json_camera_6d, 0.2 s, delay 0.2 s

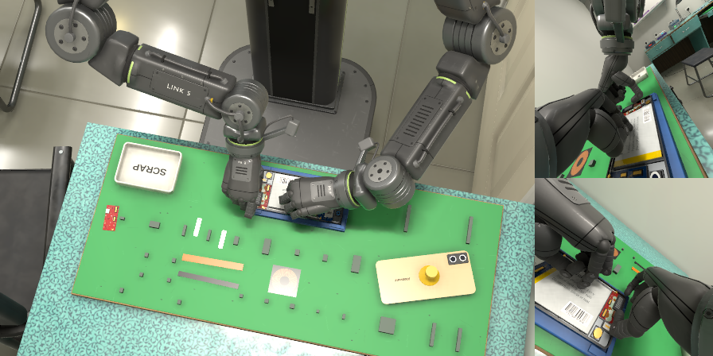R -20 36 1506, 14 37 92, -22 92 -34, 17, tips 14 18 90, 14 58 91, 6 37 62, -8 34 55, -18 33 50. L 43 36 1496, -36 25 90, 93 2 36, 0, tips 17 -37 67, 15 -35 102, 5 -36 63, -8 -34 55, -19 -33 50. Base. Camera 1462, -3 -33 -94
{"right": {"position": [-0.020, 0.036, 1.506], "rotation": [0.965, 0.150, -0.213, -0.217, 0.916, -0.338], "gripper": 0.017, "thumb": [0.014, 0.018, 0.090], "index": [0.014, 0.058, 0.091], "middle": [0.006, 0.037, 0.062], "ring": [-0.008, 0.034, 0.055], "little": [-0.018, 0.033, 0.050]}, "left": {"position": [0.043, 0.036, 1.496], "rotation": [-0.069, -0.968, 0.242, 0.931, 0.025, 0.364], "gripper": 0.000, "thumb": [0.017, -0.037, 0.067], "index": [0.015, -0.035, 0.102], "middle": [0.005, -0.036, 0.063], "ring": [-0.008, -0.034, 0.055], "little": [-0.019, -0.033, 0.050]}, "base": [0.000, 0.000, 0.000]}

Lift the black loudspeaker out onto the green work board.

{"right": {"position": [-0.016, 0.039, 1.512], "rotation": [0.964, 0.158, -0.214, -0.226, 0.911, -0.344], "gripper": 0.017, "thumb": [0.014, 0.019, 0.090], "index": [0.014, 0.060, 0.091], "middle": [0.005, 0.037, 0.062], "ring": [-0.008, 0.034, 0.056], "little": [-0.018, 0.033, 0.049]}, "left": {"position": [0.045, 0.039, 1.506], "rotation": [-0.071, -0.969, 0.239, 0.933, 0.020, 0.359], "gripper": 0.000, "thumb": [0.018, -0.037, 0.067], "index": [0.016, -0.031, 0.100], "middle": [0.005, -0.036, 0.063], "ring": [-0.008, -0.034, 0.055], "little": [-0.019, -0.032, 0.051]}, "base": [0.000, 0.000, 0.000]}
